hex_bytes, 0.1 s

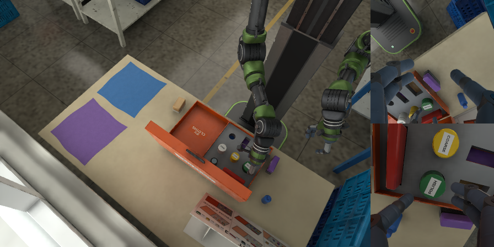R 299 1071 357, 2 100 1, 30 -1 95, 56, tips 0 -37 145, 12 36 147, -12 36 147. L 544 968 413, 0 100 0, 22 0 -98, 55, tips 0 37 146, 12 -35 146, -12 -35 147. Base. Camera 1964, 1 89 46, 100 -1 0

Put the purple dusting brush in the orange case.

8008007F48008008008C68008008008008008008008008008008007F38008008008F7800800800800800800800800800800800800
